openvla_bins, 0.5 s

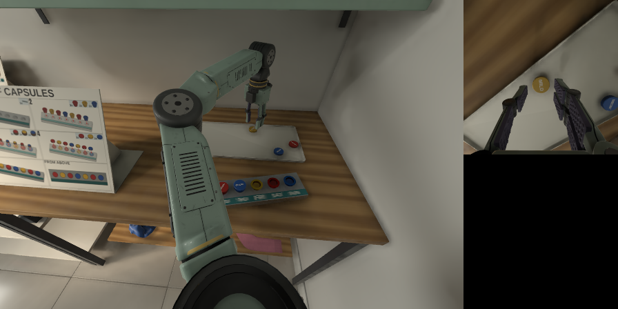R 94 -143 703, 0 71 70, 73 48 -49, 47. Base. Head 6 45. Camera 1247, 0 -71 -70

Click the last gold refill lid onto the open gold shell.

128 141 139 128 128 128 100 128 128 128 128 128
